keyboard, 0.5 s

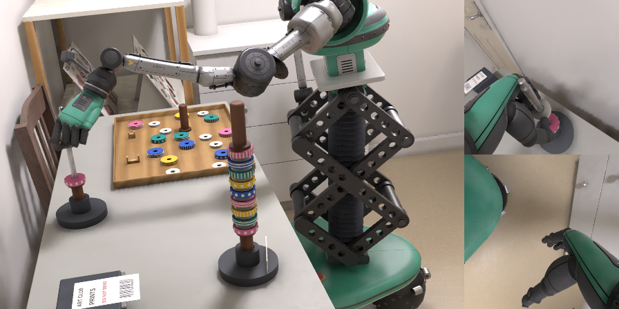R 286 942 2113, 69 70 -18, -59 69 43, 96, tips 15 -12 123, 21 106 124, 4 106 125, -13 107 122, -28 104 102. L -415 515 1240, -34 93 13, 36 1 93, 19, tips 17 -23 107, 17 -69 108, 6 -44 67, -10 -42 59, -21 -41 54. Base. Camera 1460, -3 41 91, 100 7 0

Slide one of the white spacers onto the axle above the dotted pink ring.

L> f70 s1 x3
